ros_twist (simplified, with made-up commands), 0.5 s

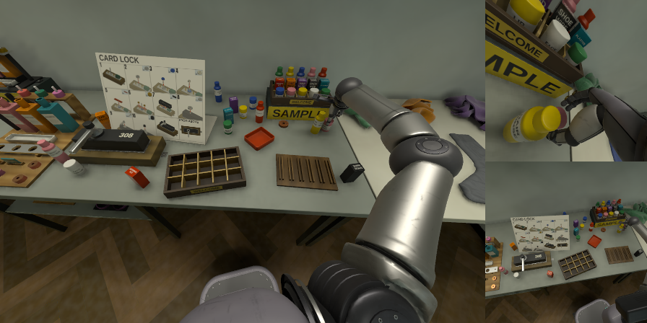R 599 -501 57, 0 -1 -100, 68 -73 1, 46, tips 13 10 105, 20 68 106, 5 69 105, -8 33 55. Base. Head -13 52. Camera 125 -19 492, 60 -13 -78, -22 -98 0

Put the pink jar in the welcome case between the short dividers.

twist: {linear: {x: 0.000, y: 0.000, z: -0.005}, angular: {x: 0.01, y: 0.00, z: 0.00}}
gripper: {position: 0.044}
thumb: {thumb_x: 0.000, thumb_y: 0.005, thumb_z: 0.000}
index: {index_x: 0.000, index_y: -0.004, index_z: 0.000}
middle: {middle_x: 0.000, middle_y: -0.003, middle_z: 0.000}
ring: {ring_x: 0.000, ring_y: 0.000, ring_z: 0.000}
cmd_vel: {linear: {x: 0.000, y: 0.000}, angular: {z: 0.000}}
head: {pan: 0.00, tilt: 0.00}
